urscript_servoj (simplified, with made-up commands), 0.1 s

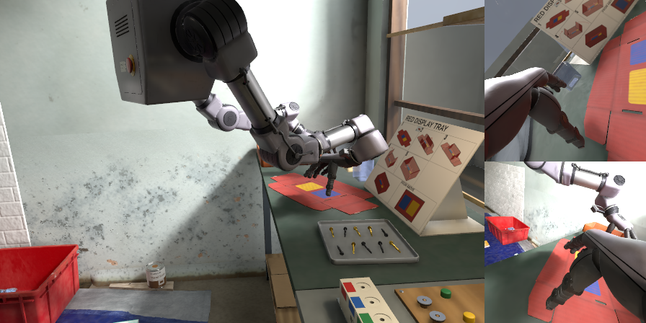R joints 29 -9 69 50 -103 -63, 481 -26 71, -34 30 -89, 12 95 27, 96, tips 15 -12 123, 26 105 124, 5 106 125, -16 106 122, -40 102 103. L joints 40 4 53 44 -59 -67, 696 196 72, 26 -10 -96, -60 77 -24, 96, tips 15 12 123, 26 -105 124, 5 -106 125, -16 -106 122, -40 -102 103. Torso joints 451. Base. Camera -304 -896 450, 48 84 -25, 86 -51 -5
right: servoj([0.4994, -0.1489, 1.2100, 0.8742, -1.8051, -1.1055])
right: rq_move(0)
right: set_thumb([0.015, -0.012, 0.123])
right: set_index([0.026, 0.105, 0.124])
right: set_middle([0.005, 0.106, 0.125])
right: set_ring([-0.016, 0.106, 0.122])
right: set_little([-0.040, 0.102, 0.103])
left: servoj([0.7014, 0.0636, 0.9207, 0.7655, -1.0373, -1.1646])
left: rq_move(0)
left: set_thumb([0.015, 0.012, 0.123])
left: set_index([0.026, -0.105, 0.124])
left: set_middle([0.005, -0.106, 0.125])
left: set_ring([-0.016, -0.106, 0.122])
left: set_little([-0.040, -0.102, 0.103])
set_torso([0.451])
set_base([0.000, 0.000, 0.0000])

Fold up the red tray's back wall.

right: servoj([0.5004, -0.1488, 1.2087, 0.8749, -1.8043, -1.1056])
left: servoj([0.7167, 0.0545, 0.8956, 0.7623, -1.0302, -1.1738])
set_base([-0.001, 0.000, 0.0084])
